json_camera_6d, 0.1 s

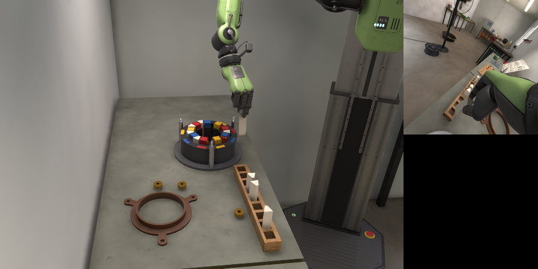R 120 -69 1127, 1 87 50, 35 47 -81, 7, tips 18 31 124, 15 61 125, 7 45 62, -10 43 56. Base. Camera 725, 2 -86 -50
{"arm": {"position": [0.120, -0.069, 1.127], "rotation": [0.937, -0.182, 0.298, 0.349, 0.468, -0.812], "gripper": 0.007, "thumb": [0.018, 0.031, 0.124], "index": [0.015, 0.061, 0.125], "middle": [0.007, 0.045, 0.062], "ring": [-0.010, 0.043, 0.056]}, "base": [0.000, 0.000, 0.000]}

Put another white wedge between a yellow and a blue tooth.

{"arm": {"position": [0.097, -0.072, 1.159], "rotation": [0.871, -0.254, 0.420, 0.491, 0.429, -0.758], "gripper": 0.000, "thumb": [0.021, 0.070, 0.104], "index": [0.024, 0.023, 0.104], "middle": [0.007, 0.044, 0.063], "ring": [-0.010, 0.043, 0.056]}, "base": [0.000, 0.000, 0.000]}
